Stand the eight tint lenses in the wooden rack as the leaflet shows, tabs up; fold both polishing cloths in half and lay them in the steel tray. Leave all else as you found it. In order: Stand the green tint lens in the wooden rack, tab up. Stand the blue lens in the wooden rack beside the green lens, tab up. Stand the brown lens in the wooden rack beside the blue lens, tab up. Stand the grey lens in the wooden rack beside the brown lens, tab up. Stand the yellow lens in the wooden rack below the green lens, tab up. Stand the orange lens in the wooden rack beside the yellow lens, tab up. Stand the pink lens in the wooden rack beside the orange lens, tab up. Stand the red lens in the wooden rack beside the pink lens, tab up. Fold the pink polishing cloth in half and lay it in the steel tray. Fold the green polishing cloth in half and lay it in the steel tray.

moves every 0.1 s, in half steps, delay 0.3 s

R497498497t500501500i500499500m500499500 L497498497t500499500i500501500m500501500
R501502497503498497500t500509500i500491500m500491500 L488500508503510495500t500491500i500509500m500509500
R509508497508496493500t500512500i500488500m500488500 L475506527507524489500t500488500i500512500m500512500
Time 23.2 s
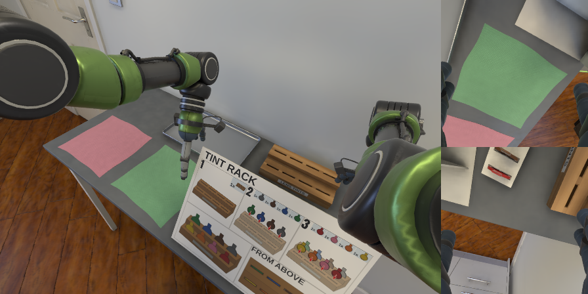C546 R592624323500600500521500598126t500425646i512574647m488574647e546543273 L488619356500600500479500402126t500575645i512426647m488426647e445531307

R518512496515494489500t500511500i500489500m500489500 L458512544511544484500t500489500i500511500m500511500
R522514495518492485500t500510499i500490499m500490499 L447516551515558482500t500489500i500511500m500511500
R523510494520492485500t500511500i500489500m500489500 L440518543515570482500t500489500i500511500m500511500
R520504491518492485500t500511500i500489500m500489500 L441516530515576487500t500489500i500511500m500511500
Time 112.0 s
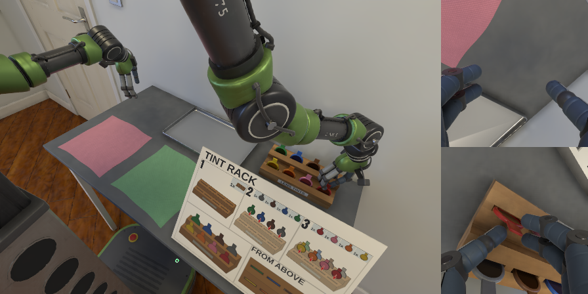C546 R598646353478598498403478490015t500483645i512516646m488515646e518554327 L423624446507599516498484599070t500544646i512457647m488457647e371563348

R454420520491494496500t500483500i500517500m500517500 L516490495500508500500
R420414538487490494500t500476500i500525500m500525500 L529482494500514500500
R392414554488486491500t500480500i500521500m500521500 L538478494499518503500
R373424568493482488500t500487500 L544476493499520503500
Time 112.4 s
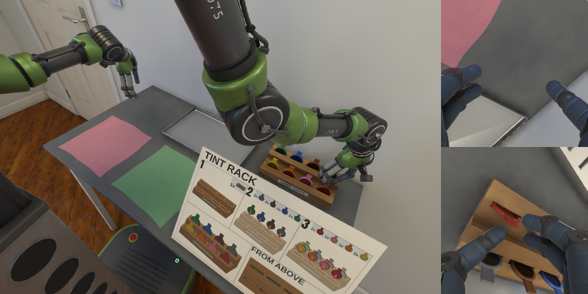C546 R596639354479598497403479489028t500476645i512522646m488522647e513556326 L424623445507599516499484599070t500544646i512457647m488457647e371563349

R360438577499478487500 L547474493499522503500
R354452583504474486500 L549474492498522501500
R352462587507472489500 L549472492498522501500
R352468587510470489500 L548472491498520501500
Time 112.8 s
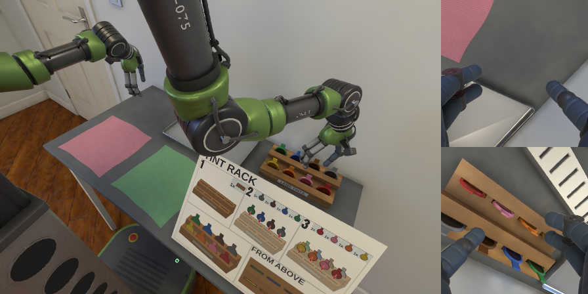C546 R578626364486599490403485481067t500457646i512542646m488542647e495562323 L431620445507599515510485598070t500544646i512457647m488457647e372563351

R353470589513468490500 L551472491499522503500
R353470589513468490500 L551472491501522502500
R353470589514468492500 L552472490501524502500
R352466587512468493500 L554470489500524500500
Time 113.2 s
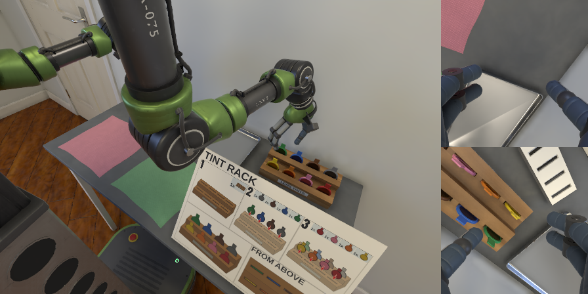C546 R555621378495600493407493465069t500456646i512542646m488542647e480563315 L439616443508599513522486597070t500544646i512457647m488457647e374563354

R353460586512468493500 L557468490498524501500
R353454586511470491500 L556468488499524503500
R354452583511470491500 L556468488499524503500
R357450580511472491500 L556468488501524502500
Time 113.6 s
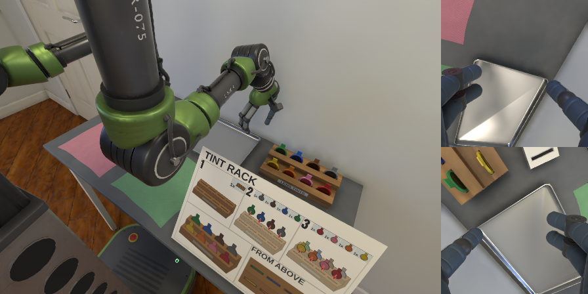C546 R533615393501600498414500449069t500456646i512542646m488542647e476563308 L448611442508599512535486593070t500544646i512457647m488457647e377563357

R360452573512472493500 L551470489501522502500
R376460561513474495500 L543474491500520500500
R400470547511478496500 L533480492500516500500
R432480531508486498500 L522486494
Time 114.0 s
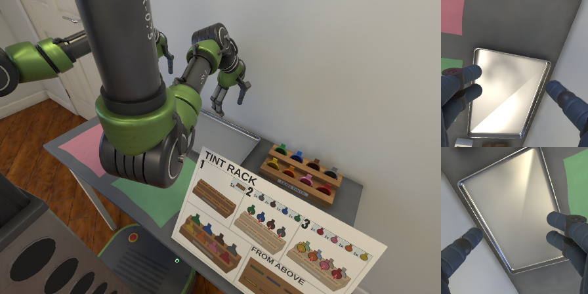C546 R510608406507600505423508436069t500456646i512542646m488542647e477563307 L457606440508599511547486587070t500544646i512457647m488457647e380563361

R462488515 L511492496500506500500
hold
hold
hold
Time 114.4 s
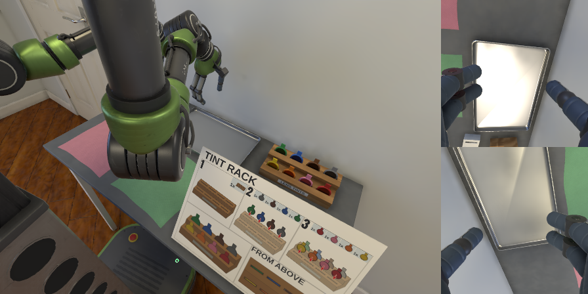C546 R497604412509599510430513430069t500456646i512542646m488542647e478563309 L461604440509599511553486584070t500544646i512457647m488457647e383563363

hold
B498502500
B493508501
B486517503
B479527504
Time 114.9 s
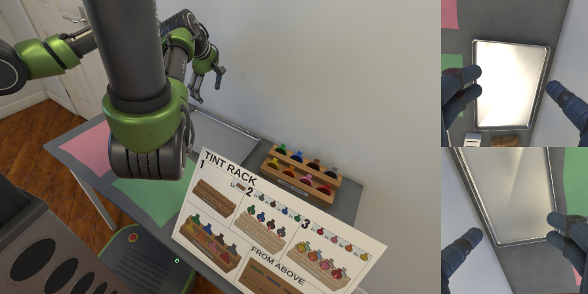C546 R497603412508599510430513430069t500456646i512542646m488542647e478563309 L462604440509599511553486584070t500544646i512457647m488457647e382563363

B473535505
B467541506
B463546507
B461549507
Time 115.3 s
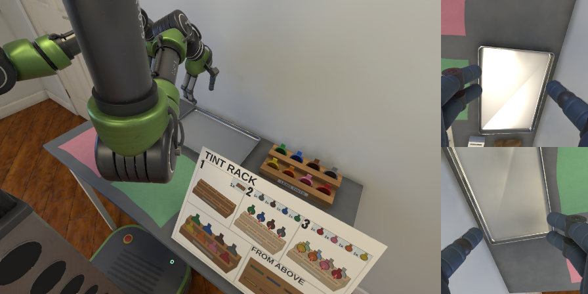C546 R486604410507599511431513429069t500456646i512542646m488542647e465563306 L451604437508599511553487584070t500544646i512457647m488457647e368563358

B460550507
B459550508
B461548508
B464545507
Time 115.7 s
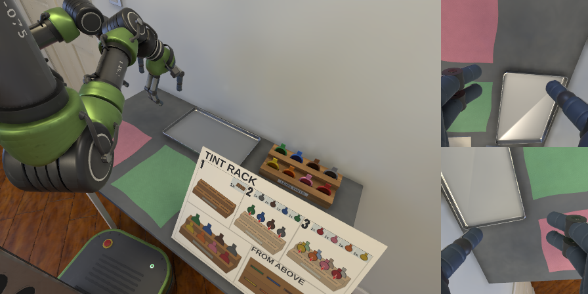C546 R458603405508599511432513428069t500456646i512542646m488542647e439563300 L422604431509599511551486585070t500544646i512457647m488457647e342563351

B468540506
B473533505
B480525504
B487516502
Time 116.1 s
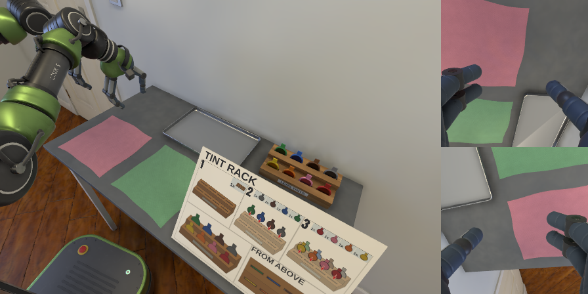C546 R430603399508599511434513426069t500456646i512542646m488542647e415563294 L393604424508599511549486586070t500544646i512457647m488457647e317563343

B494508501
hold
hold
hold
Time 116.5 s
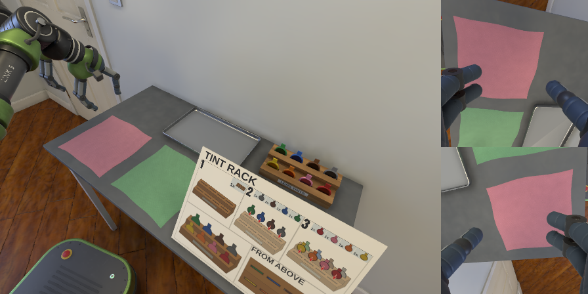C546 R417603395508599511435514426069t500456646i512542646m488542647e405563291 L380603420509599511548486587070t500544646i512457647m488457647e307563339

hold
hold
hold
R497504499e499506503 L497504499e501506502
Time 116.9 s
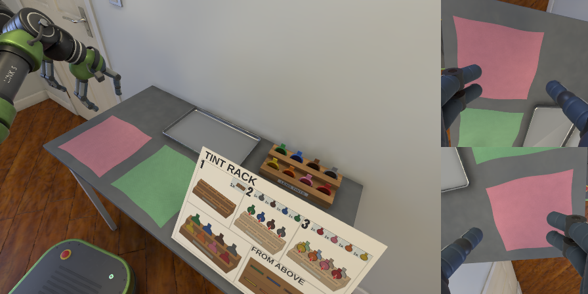C546 R418604396507599511435513426069t500456646i512542646m488542647e405563291 L381604421508599511548487587070t500544646i512457647m488457647e307563339

R500520500e499520503 L500520500e501520502
R503538501e499538503 L503538501e501536502
R502556499e500550500 L502556499e500550500
R499564498e499556498 L499564498e500556500
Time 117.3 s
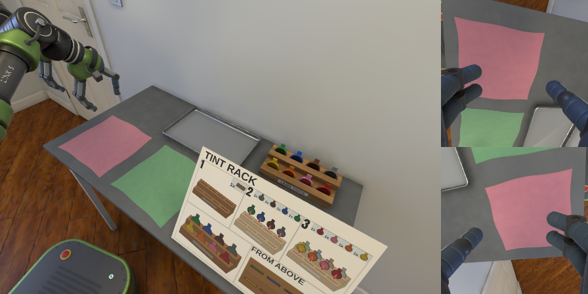C546 R417604396508599511435513425069t500456646i512542646m488542647e405564291 L380604421508599511548486587070t500544646i512457647m488457647e307564339

R498564496e499558498 L498564496e500558500
R498562496e500558500 L498560496e500558500
R499558498e500558500 L499556498e500558500
R499556498e501558502 L499556498e501558502
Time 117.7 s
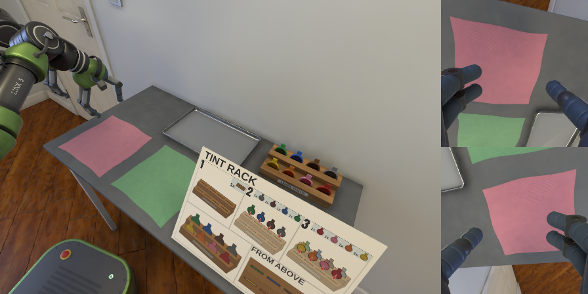C546 R418613396507599511435513426069t500456646i512542646m488542647e405573291 L381613421508599511548487587070t500544646i512457647m488457647e307572339

R499554498e501558502 L500554500e501558502
R499546498e499558503 L499548498e501558502
R499532498e499548503 L499532498e501546502
hold
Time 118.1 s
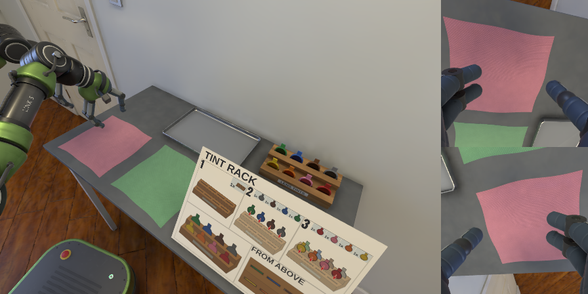C546 R417623396507599511435513426069t500456646i512542646m488542647e405582291 L381623421508599511548486587070t500544646i512457647m488457647e307582339

hold
hold
hold
R497520499498500501500 L497520499498500501500
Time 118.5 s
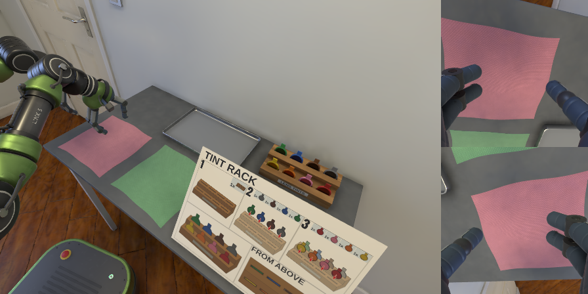C546 R418628396507599511435513426069t500456646i512542646m488542647e405588291 L381628421508599511548486587070t500544646i512457647m488457647e307588339

R497540499495498503500 L497540499495498503500
R496570500492498506500 L496570500492498506500
R495592498488498508500 L496590500488498508500
R495606498487498509500 L495606498487498509500
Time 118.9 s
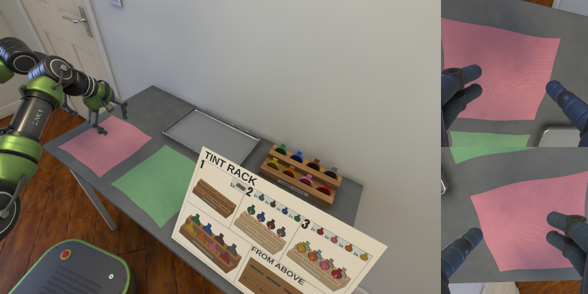C546 R417630396507599510435512425069t500456646i512542646m488542647e405588291 L380630421508599510548488587070t500544646i512457647m488457647e307588339

R493610499487496509500 L495610498487498509500
R495602498488496508500 L494602496488498508500
R495590498 L495588498492498506500
R496572497 L496570497
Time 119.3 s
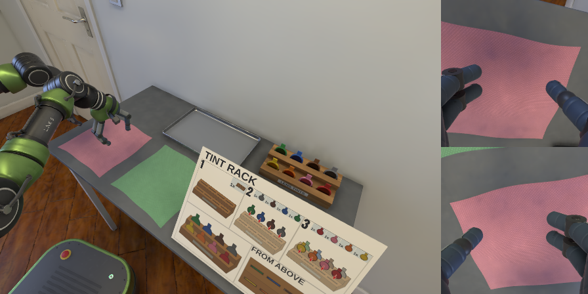C546 R416646396502600503435504424069t500456646i512542646m488542647e405588294 L380646421503600503547496588070t500544646i512457647m488457647e309587342

R498556496 L496554497
R498534496 L499534498
R499516498500500500500
hold
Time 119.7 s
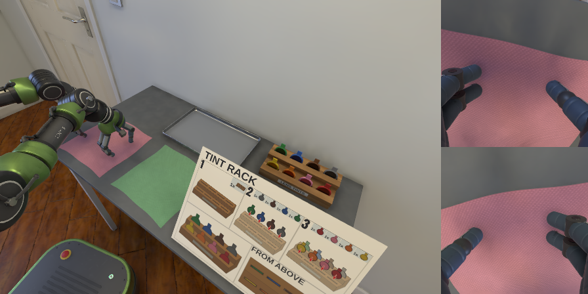C546 R416659396500600500436500423069t500456646i512542646m488542647e405588297 L379659421500600499546501589070t500544646i512457647m488457647e312587344

hold
R499500498
hold
hold
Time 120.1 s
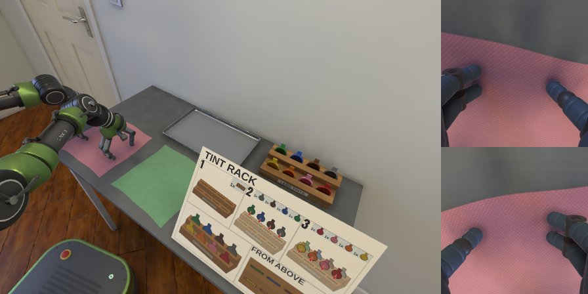C546 R416661396500600499436500423069t500456646i512542646m488542647e405588298 L379661421500600499546501589070t500544646i512457647m488457647e312587345

hold
R501500497 L500498500
hold
R502500499
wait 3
R499502498 L499502498
R499504498 L499506498
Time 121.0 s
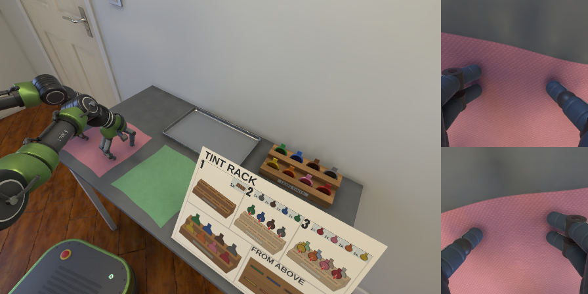C546 R416661396500600499436499423069t500456646i512542646m488542647e405588298 L379661421500600499546501589070t500544646i512457647m488457647e312587345

hold
hold
hold
Rm500501500
R499502498 Lt500501500
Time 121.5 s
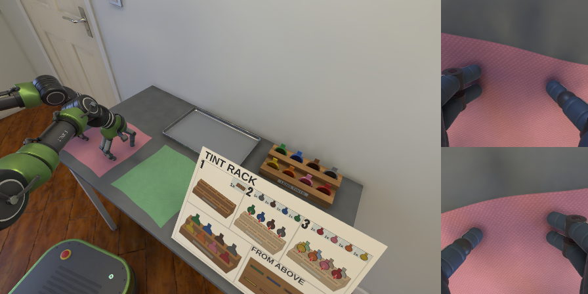C546 R416662396500600499436499423069t500456646i512542646m488542647e405588298 L379662421500600499546501589070t500544646i512457646m488457646e312587345

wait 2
R498502496t500504500i500496500m500496500 L498500496t500496500i500504500m500504500
R496500493t500505500i500495500m500495500 L497500495t500495500i500505500m500505500
R495500491 L495500491i500505500m500505500
R495500489t500505500i500495500m500495500 L494500492t500495500i500505500m500505500
R495502489t500505500i500495500m500495500 L493500490t500495500i500505500m500505500
R495502489t500505500i500495500m500495500 L493500490t500495500i500505500m500505500
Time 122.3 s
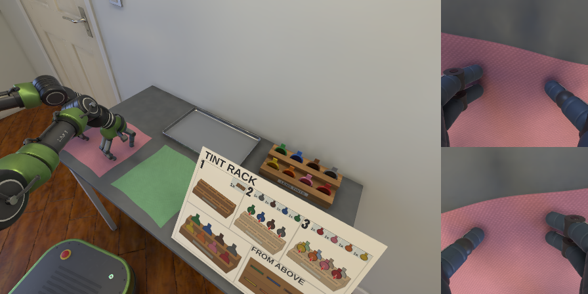C546 R416662395500600499436499423063t500459646i512540646m488540646e405588297 L379662420500600499546501589064t500541646i512460646m488460646e312587345

R495502489t500505500i500495500m500495500 L493502490t500495500i500505500m500505500
R495502489t500505500i500495500m500495500 L495502489t500495500i500505500m500505500
R495502489t500505500i500495500m500495500 L495502489t500495500i500505500m500505500
R493502490t500505500i500495500m500495500 L493502490t500495500i500505500m500505500
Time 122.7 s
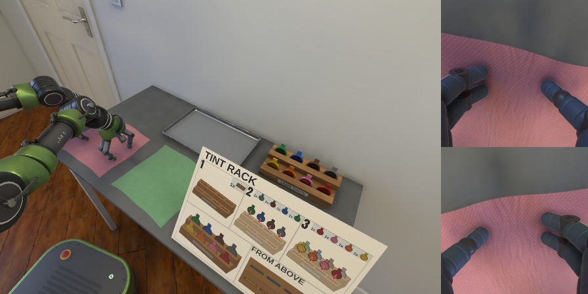C546 R415662394500600500436500423054t500464646i512535646m488535646e405588296 L378662419500600500546500589055t500537646i512465646m488465646e311587344

R493502490t500505500i500495500m500495500 L493502490t500494499i500505500m500505500
R493502490t500506500i500495500m500495500 L493502490i500505500m500505500
R495502489i500495500m500495500 L493502490t500494500i500505500m500505500
R495502489t500506499i500495500m500495500 L494500492t500495500i500505500m500505500
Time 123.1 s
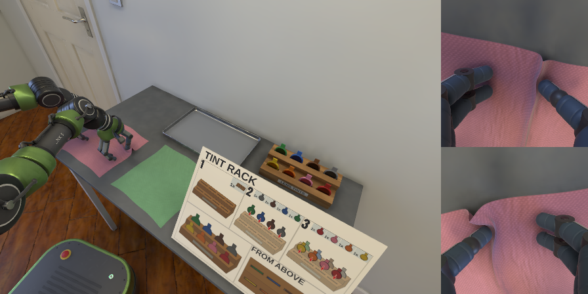C546 R414662393500600500436500423045t500467646i512530646m488530646e405588295 L377662418500600500546500589047t500534646i512470647m488470647e310587343

R495502489t500506499i500496500m500496500 L494500492i500504500m500504500
R492502488i500496500m500496500 L493502490t500495500i500505500m500505500
R494502488t500505500i500496500m500496500 L495502489t500495500i500504500m500504500
R495500489t500504500i500496500m500496500 L495502489t500495500i500504500m500504500
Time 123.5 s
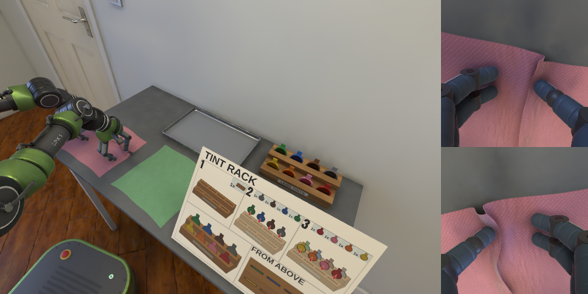C546 R413662392500600500436500423034t500473645i512524646m488525646e405588294 L377662417500600500546500589036t500529646i512476646m488476646e309587342

R495500489t500504501i500496501m500496501 L494502488t500494500i500504500m500504500
R495500489t500504500 L492502488i500504500m500504500
R493502490t500505500i500496500m500496500 L492502488t500494499i500504500m500504500
R493502490t500506500i500495500m500495500 L493502490t500494499i500504500m500504500
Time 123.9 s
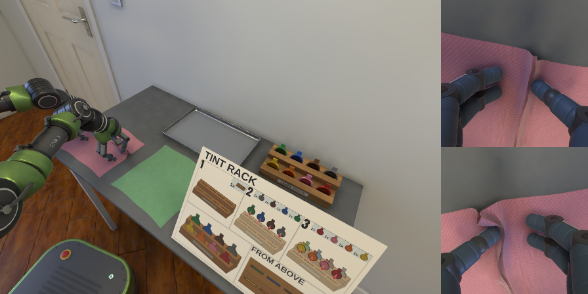C546 R413662390500600500436500423026t500476645i512519646m488520646e405588293 L376662416500600500546500589028t500526646i512480646m488480646e308587340

R493502490i500495500m500495500 L495502489t500494499i500504500m500504500
R495502489t500506500i500495500 L495500489t500495500i500504500m500504500
R495502491t500507499i500495500m500495500 Lt500495500i500504500m500504500
Rt500507499i500495500m500495500 Lt500495500i500504500m500504500
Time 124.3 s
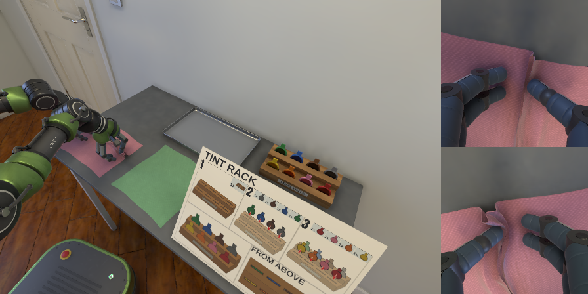C546 R412662389500600500436500423017t500480646i512514647m488514647e405588291 L375662415500600500546500589019t500521645i512485646m488485646e307588339

R497502495t500507499i500495500m500495500 Lt500495500i500504500m500504500
Rt500506500i500495500m500495500 Lt500495500i500504500m500504500
Rt500505500i500495500m500495500 Lt500495500i500504500m500504500
Rt500505500i500494500m500494500 L499502498t500494499i500504500m500504500
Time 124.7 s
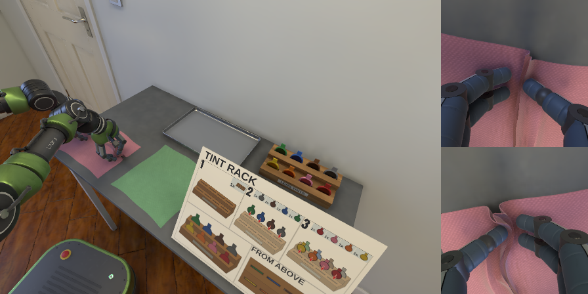C546 R411662388500600500436500423006t500486646i512509647m488510647e405588291 L375662414500600500546500589010t500517646i512489646m488490646e306588339

Rt500506500i500496500m500494500 Lt500494499i500505500m500504500
Rt500506499i500499499m500494499 Lt500494499i500505500m500505500
Rt500505499m500495499 Lt500495500i500505500m500505500
Rt500506497i500493497m500495497 Lt500495500i500501500m500505500
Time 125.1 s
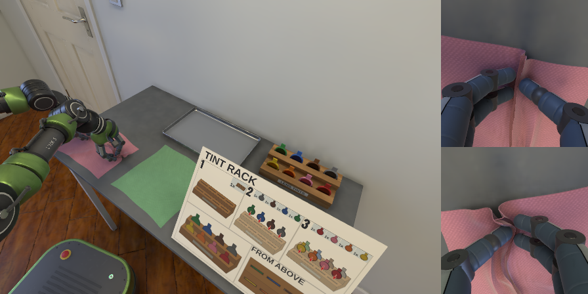C546 R411662388500600499436499423000t500489646i512508648m488505647e405588291 L374662414500600500546500589002t500512646i512494647m488494646e306588339

Rt500509496i500490497m500492497 Lt500496499i500503499m500503499
Rt500511494i500489496m500490495 Lt500492496i500507497m500506497
Rt500511495m500491496 L499502498t500489495i500510496m500509496
L499502498t500488495m500509496
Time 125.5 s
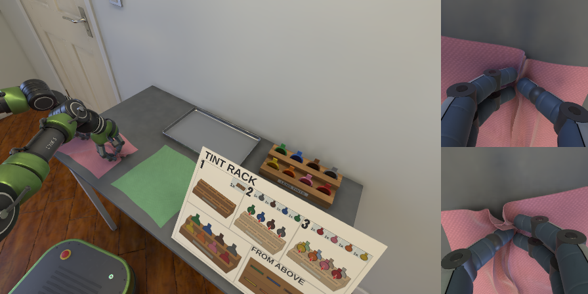C546 R411662388500600500436500423000t500490646i512506647m488505647e405588291 L374661414500600500546500589000t500511647i512494648m488495648e306588339

hold
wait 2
R499478498 L501478497
R500456500 L500456496
R498438501 L503438496
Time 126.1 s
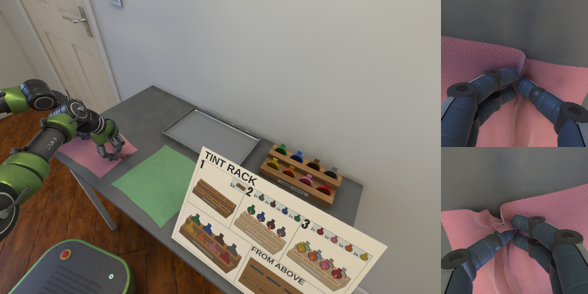C546 R411662388500600500436500423000t500491646i512505647m488504647e405588291 L374662414500600500546500589000t500511646i512495647m488496647e306588339

R498436501 L500436496t500490496
R497454499 L500452496
R497474499
hold
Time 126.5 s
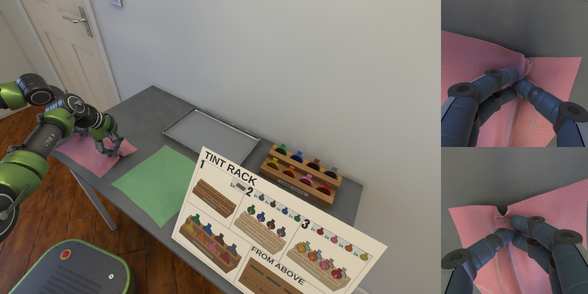C546 R411654389500600500436500423000t500492646i512504646m488503647e405588290 L375654413500600500546500589000t500509646i512496647m488496647e305588338

L500496500
hold
hold
hold
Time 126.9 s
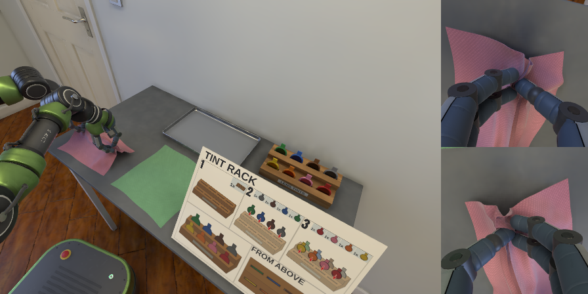C546 R411651389500600499436499423000t500492646i512504646m488503647e405588289 L375651413500600499546501589000t500509646i512496647m488496647e305588337

R502474504504500498500 L502474504504500498500
R505446506507500496500 L505446506507500496500
R508416512510500493500 L508416512510500493500
R510398511512500492500 L509398509512498492500
R515390504515496490500 L508390494515494490500
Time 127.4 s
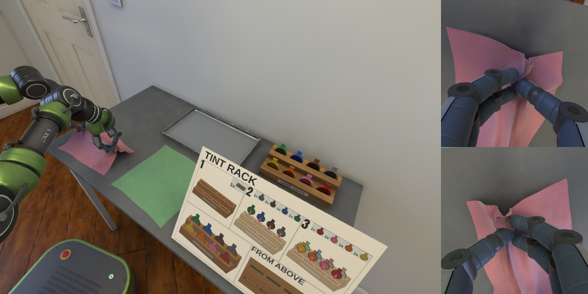C546 R411649389500600500436500423000t500492646i512504646m488503647e406588289 L375649413500600500546500589000t500509646i512496647m488496647e305588337

R520388490518490491500 L510388470518486491500
R526392471521482489500 L507392438521474489500
R528398459524476490500 L507396416523466488500
R526414458522478491500 L504414415521468489500
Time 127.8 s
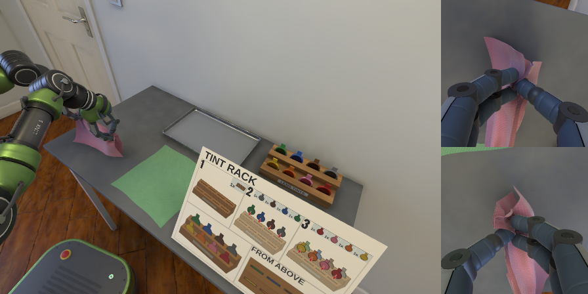C546 R413633391505600507437509423000t500492646i512504646m488503647e406587286 L377633414505600507545491589000t500509646i512496647m488496647e303588335

R520434465519482493500 L502434429518474491500
R512460478511488495500 L501460457511484495500
R506480490 L499480480
hold
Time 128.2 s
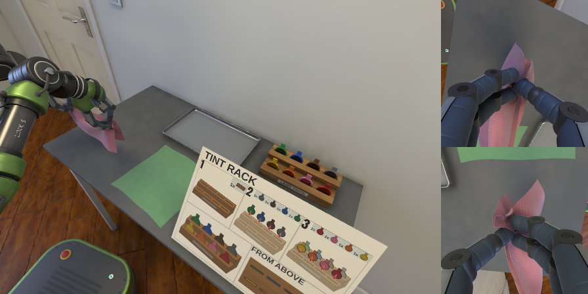C546 R418618386508598520447522418000t500492646i512504646m488503647e405585274 L378617403508598521529478593000t500509646i512496647m488497647e296588331

L499498498500498500500
hold
hold
L498500496
